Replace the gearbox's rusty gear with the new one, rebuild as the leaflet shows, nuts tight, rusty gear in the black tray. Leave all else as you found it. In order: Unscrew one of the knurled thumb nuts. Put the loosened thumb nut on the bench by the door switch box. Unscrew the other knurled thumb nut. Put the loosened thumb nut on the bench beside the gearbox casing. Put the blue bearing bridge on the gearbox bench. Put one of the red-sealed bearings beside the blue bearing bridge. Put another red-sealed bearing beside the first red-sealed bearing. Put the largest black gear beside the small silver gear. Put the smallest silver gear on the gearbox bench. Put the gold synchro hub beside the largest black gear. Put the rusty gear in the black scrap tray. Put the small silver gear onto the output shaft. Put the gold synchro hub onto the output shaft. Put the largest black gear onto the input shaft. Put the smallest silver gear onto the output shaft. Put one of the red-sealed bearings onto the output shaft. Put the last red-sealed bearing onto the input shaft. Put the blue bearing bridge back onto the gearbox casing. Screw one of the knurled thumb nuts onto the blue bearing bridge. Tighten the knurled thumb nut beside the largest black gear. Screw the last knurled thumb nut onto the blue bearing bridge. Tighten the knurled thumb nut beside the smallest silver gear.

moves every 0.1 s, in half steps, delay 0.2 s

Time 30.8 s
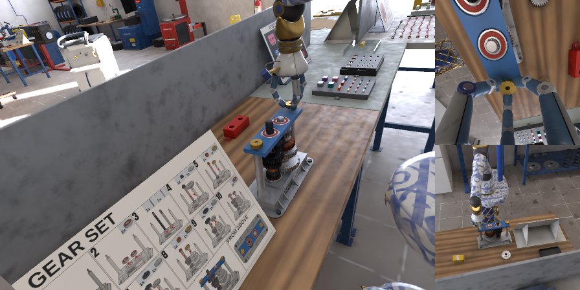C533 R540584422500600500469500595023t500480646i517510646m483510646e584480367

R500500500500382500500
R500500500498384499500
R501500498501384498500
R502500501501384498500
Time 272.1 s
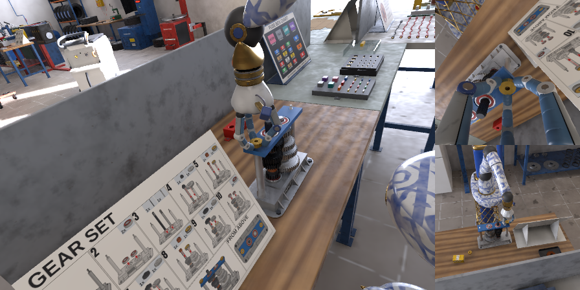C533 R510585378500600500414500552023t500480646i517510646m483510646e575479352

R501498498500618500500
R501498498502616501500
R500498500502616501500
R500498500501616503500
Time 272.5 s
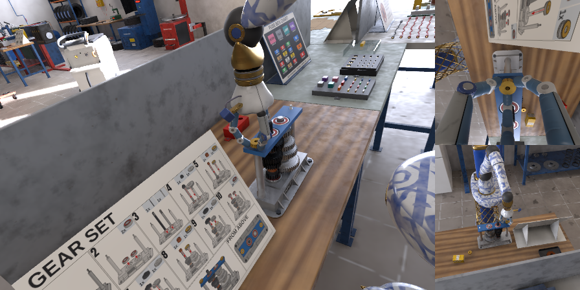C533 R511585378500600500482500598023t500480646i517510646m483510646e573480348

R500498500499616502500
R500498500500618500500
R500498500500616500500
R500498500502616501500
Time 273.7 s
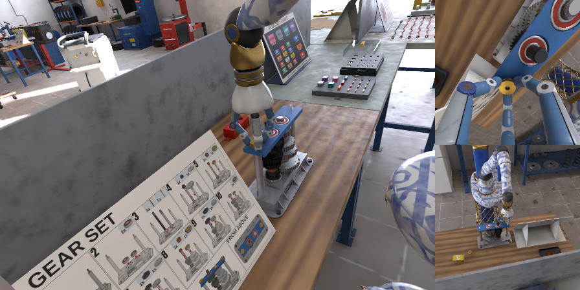C533 R510585378500600500583500445023t500480646i518510646m484510646e566483333

hold
hold
Rm512492493
hold
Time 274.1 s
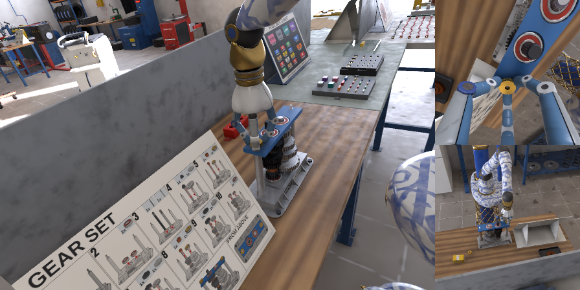C533 R510585378500600500581500441024t500480646i518510646m483509646e565483332

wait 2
R502496501500496500500t500506498i493496497m506496497
R502494501500488500500t500500501i499500500m500500501e501502494
R502494501500474500500t500499500i501500500m499500500
R502494501500458500500t500499500i502501500m499501500e502498501
R502496501500430500500t500498499i502501500m499501499
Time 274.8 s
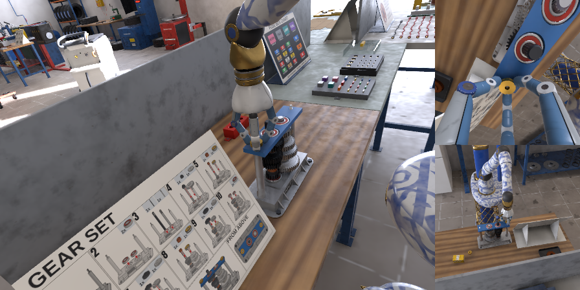C533 R511584378500600500584500446026t500478647i518511647m481510647e565483332

R500500500500402500500t500498499i503501500m499502499
R500500500500388500500t500497499i503501500m498502499
R500500500500386500500i503501500m497502500
R500500500501384498500i502501500
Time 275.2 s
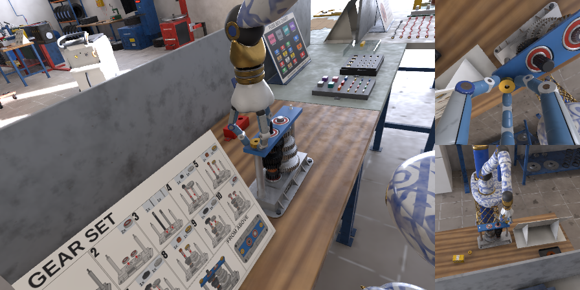C533 R511584378500600500600500500031t500476646i521512647m480511646e567482335

R500498500501384498500i501501500
R500498500498384499500
R500500500498384499500
R500500500500386500500
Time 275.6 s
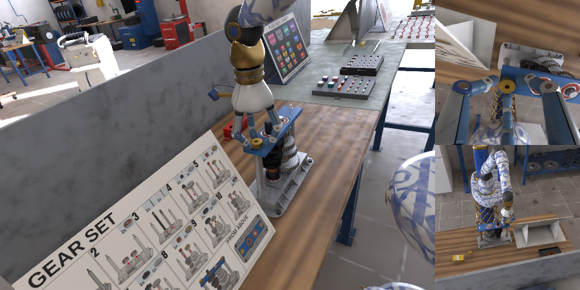C533 R511584378500600500566499575036t500474646i523513647m478512646e570480340

R500500500500384500500
R502500501498384499500
R500500500498386499500
R500500500500386500500
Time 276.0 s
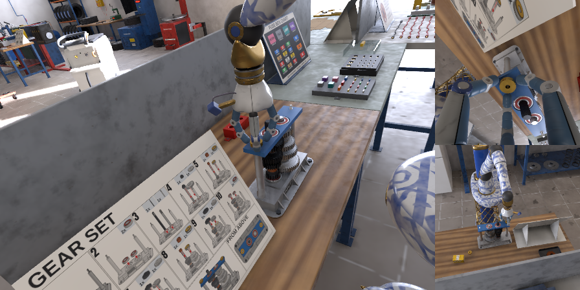C533 R511584378500600500476500597036t500474646i523513647m478513646e572479345

R500498500500386500500
R500498500500384500500
R500500500499384497500
R500500500501384498500
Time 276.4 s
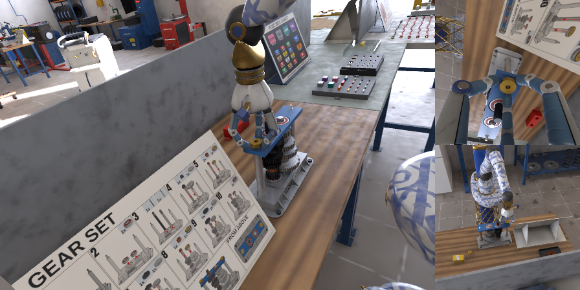C533 R511584378500600500417500556036t500474646i523513647m478513646e574479350

R500500500500384500500
R500500500498384499500
R502500501498384499500
R500500500500384500500
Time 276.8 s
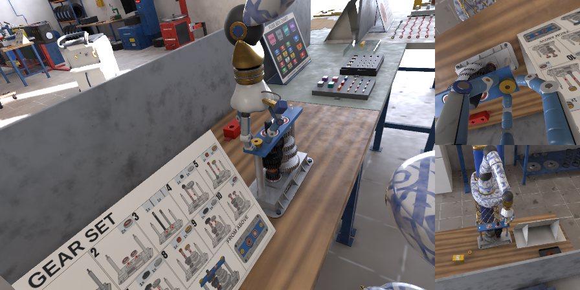C533 R511584378500600500403500476036t500474646i523513647m478513646e576479354

R500500500500384500500
R501500498500384500500
R500500500500384500500
R500500500500384500500
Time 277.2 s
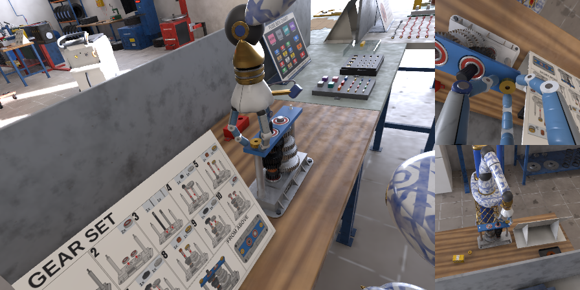C533 R511584378500600500454500411036t500474646i523513647m478513646e578479358

R500500500500384500500
R500500500500384500500
R500500500500386500500
R500500500500386500500
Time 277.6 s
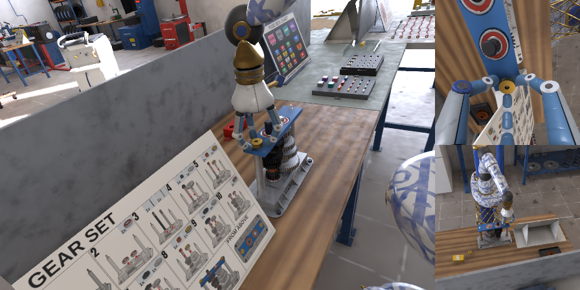C533 R511584378500600500536500407036t500474646i523513647m478513646e579480363

R502502501500390500500
R502504501500414500500
R500504500500444500500e507510525
R500502500500472500500
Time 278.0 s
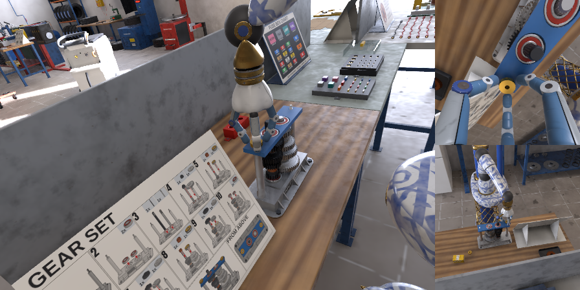C533 R511584378500600500592500462036t500474646i523513647m478513646e581482368

R500500500
hold
R500498500500500500500
hold
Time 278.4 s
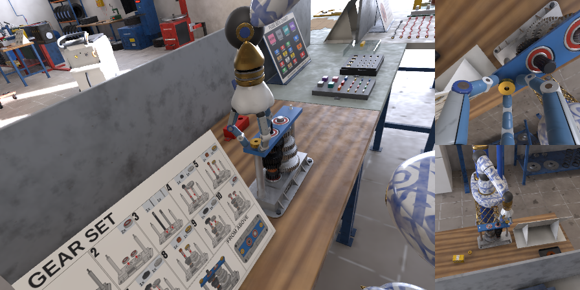C533 R511585378500600500598500479036t500474646i523513647m478513646e582483370

hold
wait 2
R500502500
hold
R499502497
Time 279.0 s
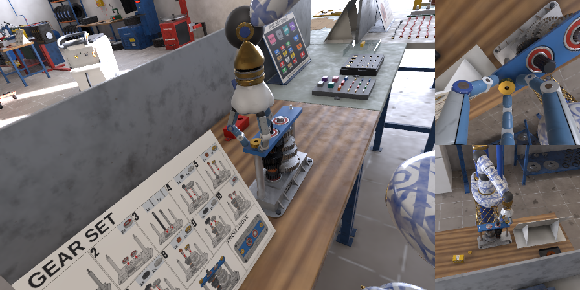C533 R511585378500600500598500479036t500474646i523513647m478513646e582483370

hold
R500500500
hold
Rt500504500i496498500m504498500
hold
Ri496498500
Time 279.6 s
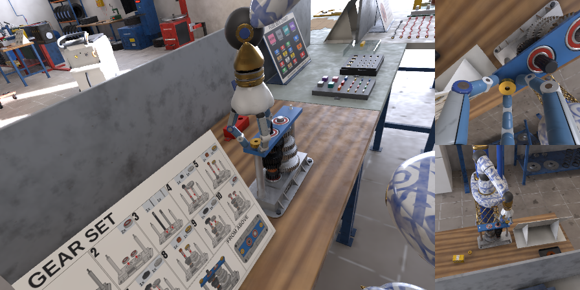C533 R511585378500600500598500479036t500474646i523513647m478513646e581483370

Rt500504500i495498500m504498500
Ri495497500
Rt500499500i500500499m504498500
Rt500505498i492495496m507496497
Rt500511495i485491491m514492492
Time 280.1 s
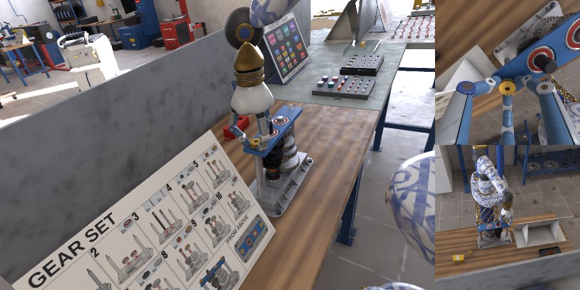C533 R511585378500600500598500479025t500478646i518510647m483510647e581483370

Ri484491492
hold
R500498500500510500500e502502505
R500498500500528500500e502502510
R500498500500556500500
R500498500500586500500
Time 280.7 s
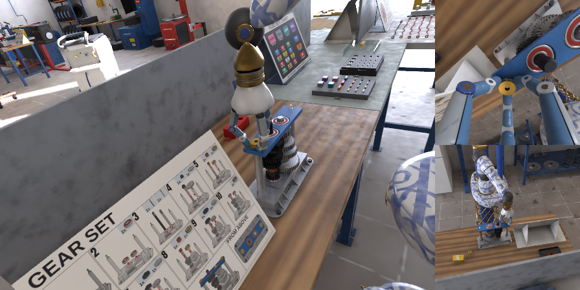C533 R511585378500600500596500471024t500479646i518510646m483510646e582483371

R500498500500606500500t500511496m513492493
R500498500500614500500t500513494i483491491m515491491
R500498500500618500500t500514494i481490490m517490490
R500498500500616500500t500515493i480489489m518489489
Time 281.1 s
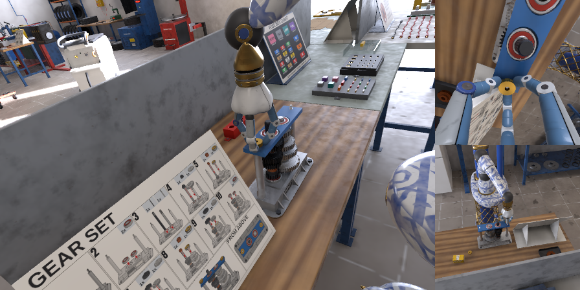C533 R510585378500600500553500415024t500479646i517510646m483509646e580481367

R502498501500616500500
R502498501500616500500i481489489
R502498501500618500500
R502498501500618500500
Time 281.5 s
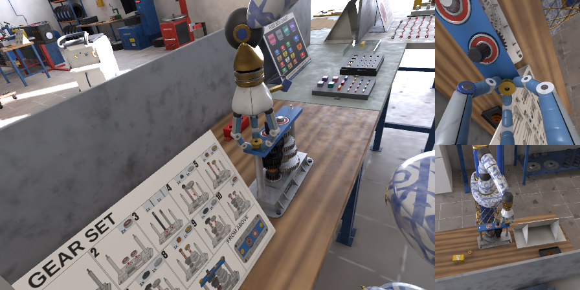C533 R510585378500600500472500404023t500480646i517510646m483509646e578480362

R502498501500616500500
R502498501500616500500
R503498499500618500500
R503498499500618500500
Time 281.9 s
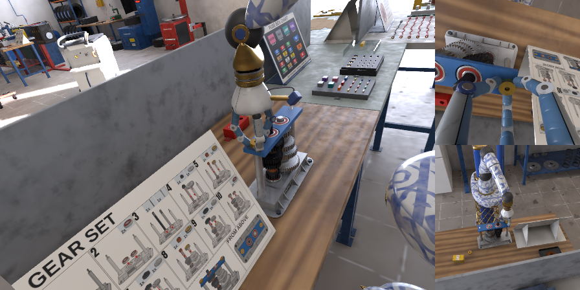C533 R510585378500600500409500459023t500480646i517510646m483509646e576480357

R503498499500616500500
R502496501500616500500
R502496501500616500500
R503498499500618500500
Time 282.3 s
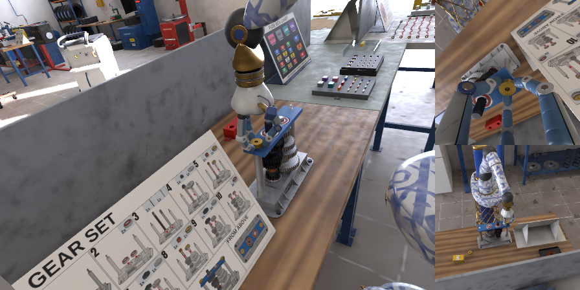C533 R510585378500600500414500551023t500480646i517510646m483509646e575479353

R501498498500616500500
R501496498500616500500
R503496499502616501500
R501498498502616501500
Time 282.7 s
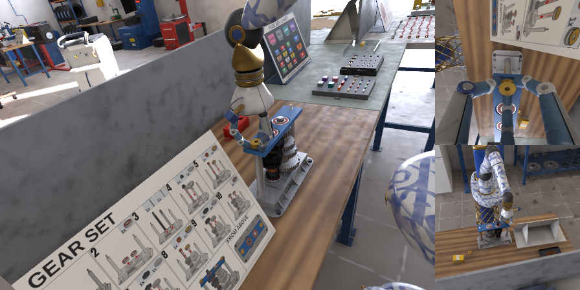C533 R510585378500600500471500596023t500480646i517510646m483509646e573480349

R501496498500616500500
R500496500500616500500
R501498498500616500500
R501496498502616501500
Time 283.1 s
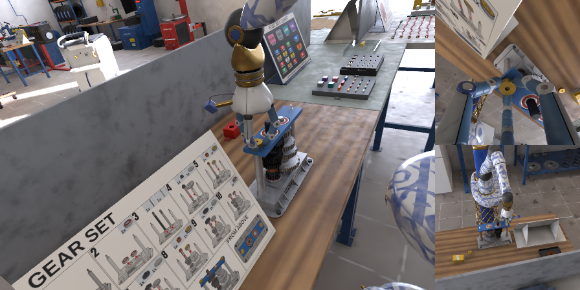C533 R510585378500600500553500585023t500480646i517510646m483509646e571480344

R500496500502616501500
R500496500502616501500
R500496500499614502500i482488489m519490489
R500496500499614502500e486510468
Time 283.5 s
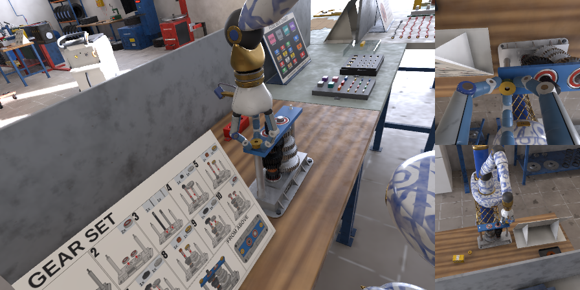C533 R511585378500600500599500516023t500480646i517510646m483509646e568481339

R500496500500600500500
R500496500501574498500e485510470
R500496500500542500500
R500496500502518501500
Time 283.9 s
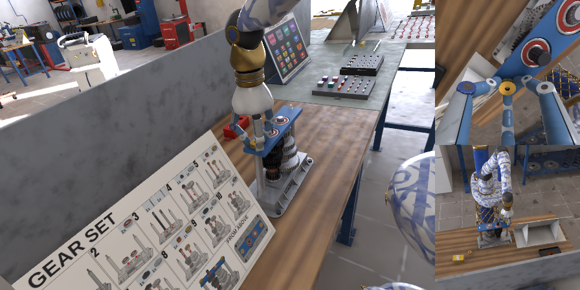C533 R510586378500600500585500448023t500480646i517510646m483510646e565483333

Rt500509496i487492493m513492493
hold
hold
Ri486492493
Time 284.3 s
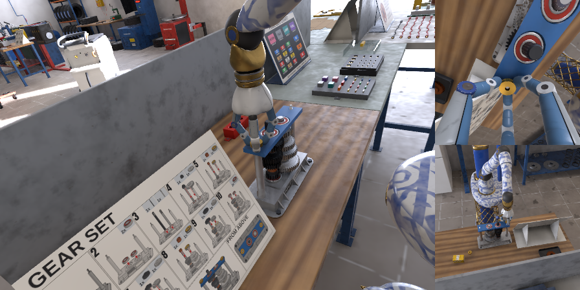C533 R510586378500600500581500441024t500480646i518510646m483510646e565483332

Rt500507497i489494495m510493495e498504495
R502496501500496500500t500503499i496498499m503498499
R502494501500488500500t500499500i501500500m499500500e497502492
R502494501500474500500t500499500i501500500m499501500
R500496500500458500500t500498499i502501499m499501499e500500500
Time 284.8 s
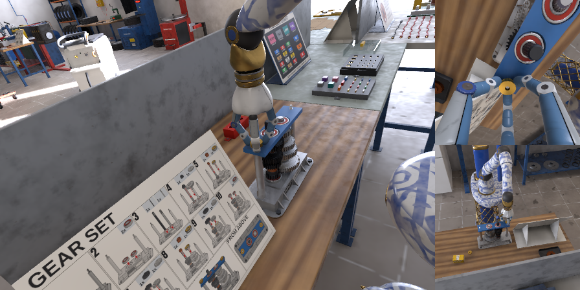C533 R511585378500600500583500445026t500479646i518511647m482510647e564484331

R500498500498430499500t500498499i502501499m499501499
R500498500499404497500t500497500i503501500m498502500
R502498501501390498500t500498500i502501500
R503500499500386500500i502501500m498501500
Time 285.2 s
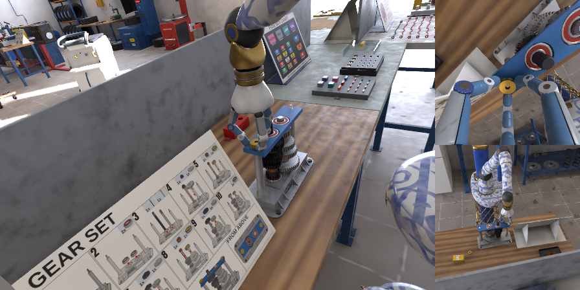C533 R510585378500600500600500490031t500476645i520511646m480512646e565483333

R500500500500384500500t500499500m498501500
R499500502500384500500t500499501i501501500
R500500500498384499500
R503500499498386499500
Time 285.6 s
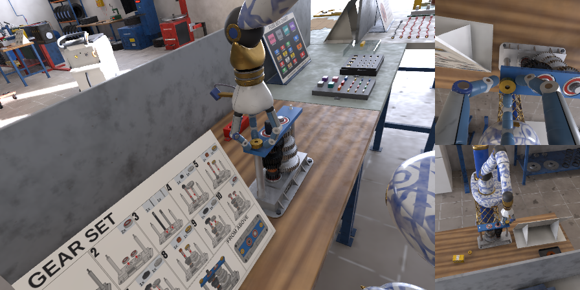C533 R510585378500600500566500575035t500474646i522513646m478513646e569481339

R500500500500384500500
R500498500500384500500m499500500
R500500500500382500500
R500500500498384499500
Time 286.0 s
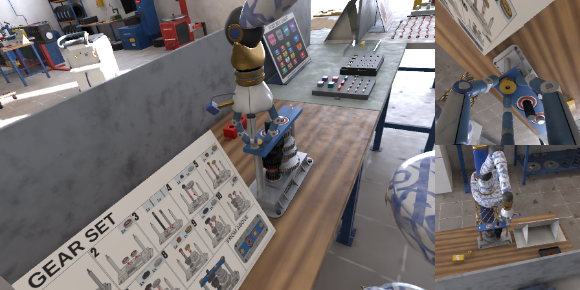C533 R511585378500600500498500600036t500474647i522513646m478513646e571480344

R500500500498386499500
R500498500500386500500
R500500500500384500500
R500500500501384498500
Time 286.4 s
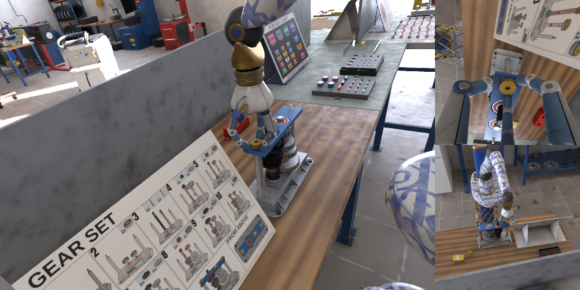C533 R511585378500600500424500565036t500474647i522513646m477513646e573479348

R500500500501384498500
R502500501500384500500
R502500501498384499500
R500500500498386499500
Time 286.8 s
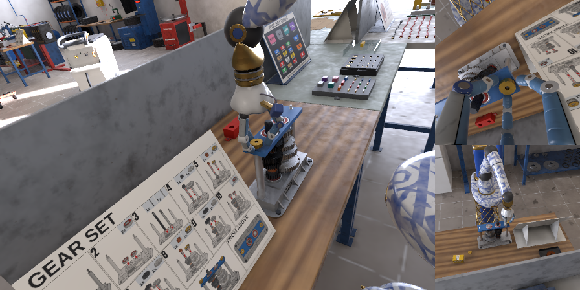C533 R511585378500600500401500485036t500474647i522513646m477513646e575479353

R498500499500386500500
R500498500500384500500
R502498501500384500500
R500500500500384500500
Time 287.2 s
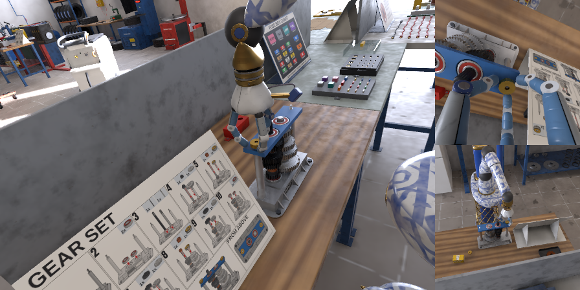C533 R511585378500600500446500416036t500474647i522513646m477513646e577479357

R500502500500382500500
R500500500500384500500
R500500500500384500500
R500500500500384500500
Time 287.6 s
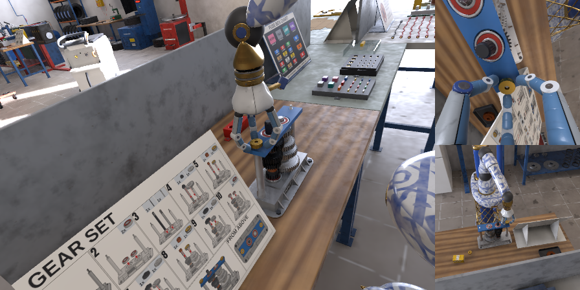C533 R511585378500600500526500404036t500474647i522513646m477513646e579480362

R500502500500386500500
R500502500500392500500
R502502501500414500500
R502502501500444500500e508508523
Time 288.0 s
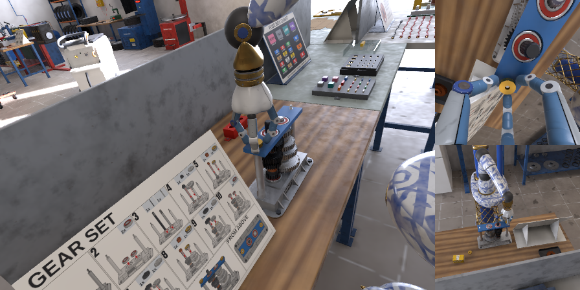C533 R510585378500600500592500462036t500474647i522513646m477513646e580482367

R500502500500472500500
hold
hold
hold
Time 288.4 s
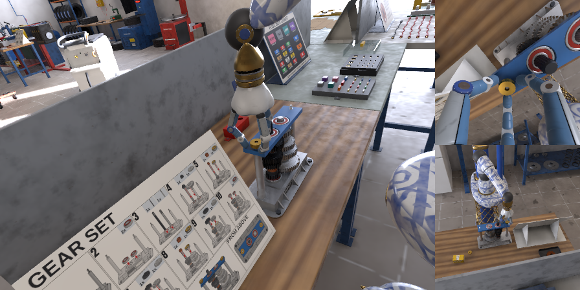C533 R510585378500600500598500480036t500474647i522513646m477513646e581483370

R500500500500500500500t500503500i498499500m502499500
Rt500505500i496498500m504498500
Rt500505500
Rt500505500i496498500m504498500
Rt500500499i499499500m504498500
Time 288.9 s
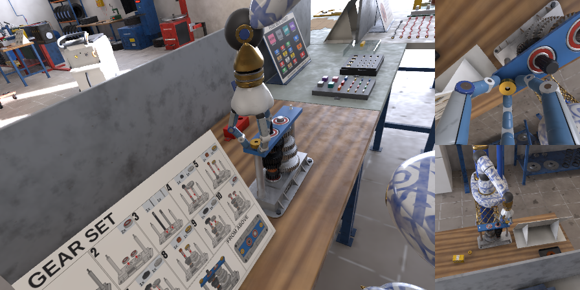C533 R510585378500600500598500480030t500478647i520512646m480512646e581483370

Rt500499500i501500500m504498500
Rt500506498i493496498m506497498
Rt500519492i478488488m519489489
Rt500524488i472484482m526485482
Rm526485482
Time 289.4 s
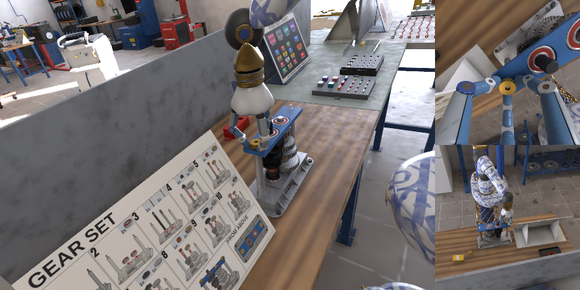C533 R510585378500600500598500480025t500480646i518511646m483510646e581483370

R503498499500504500500
R503498499500518500500e504502511
R502498501500540500500t500523487i472484481m527484481
R502498501500570500500t500526485i469482477m529483478
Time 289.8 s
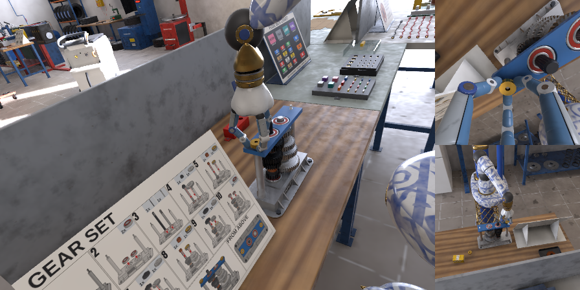C533 R510585378500600500597500474023t500481646i518510646m484510645e581483371

R501498498500598500500t500529483i467481474m533481474
R503498499500612500500t500530481i466480472m534481472
R503498499500616500500
R503498499500618500500
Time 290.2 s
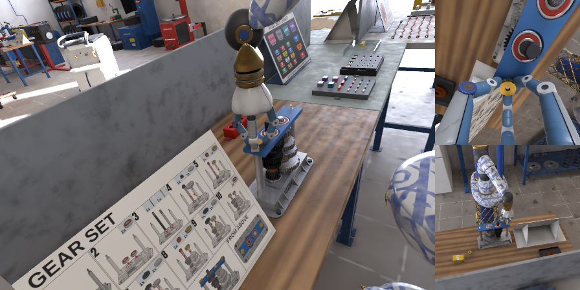C533 R510585378500600500563500422022t500481646i517510646m483509645e580482367

R503498499500616500500
R503498499500616500500
R501496498500616500500
R501496498500616500500
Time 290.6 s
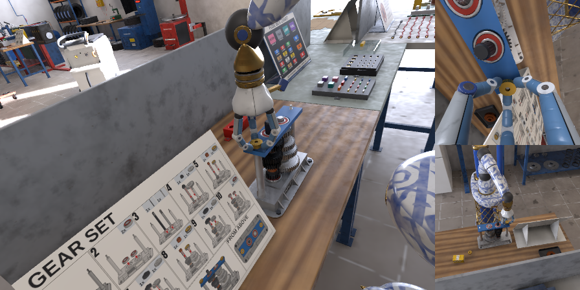C533 R510586378500600500483500401022t500481646i516511645m483509645e578480362

R501496498500616500500
R501496498500616500500
R501496498500616500500
R501496498500616500500
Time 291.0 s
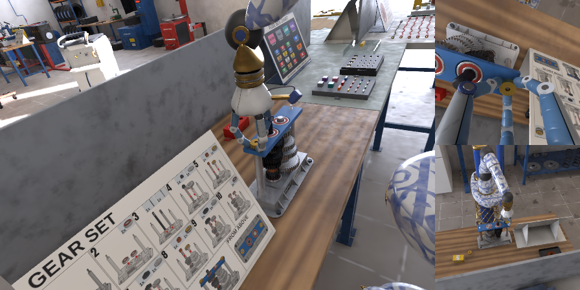C533 R511586378500600500415500448022t500481645i516511645m483510645e576480357

R501496498499616502500
R501496498499614502500
R500496500500614500500
R500496500500618500500
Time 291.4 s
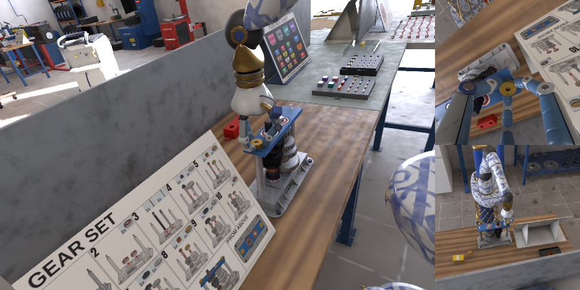C533 R511586378500600500404500529022t500482645i517511645m483510645e575479353

R500496500502618501500
R500496500502614501500
R500496500502616501500
R500496500500618500500
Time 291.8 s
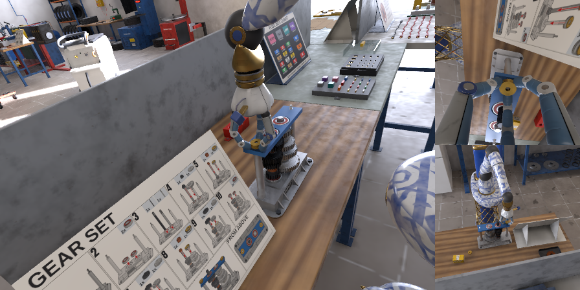C533 R511586378500600500458500591022t500482645i517510645m484510645e573480349

R500496500500618500500
R500496500502616501500
R502496501502612501500
R502496501502610501500
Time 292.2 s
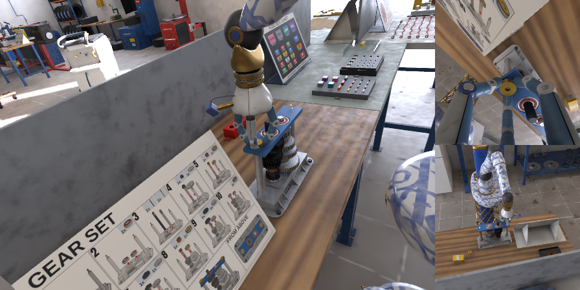C533 R510586378500600500541500591022t500481645i517510645m484510645e571480344

R502496501500600500500
R501496503500578500500
R501496503500554500500t499529482i463484472m532478473
R502496501502544501500
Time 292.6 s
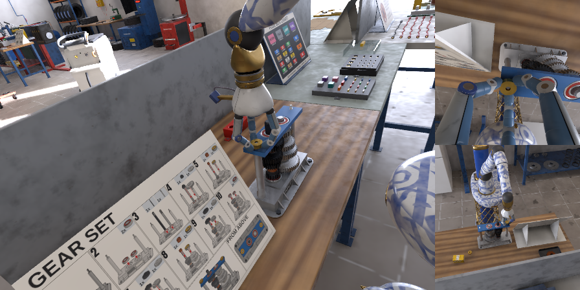C533 R510586378500600500590500543023t500481646i519507645m486513645e569481341

R502496501502542501500i462487473m529473473
R502496501500542500500
R502496501500542500500i461491474m527469473
R503496499500542500500i461493474m527468472
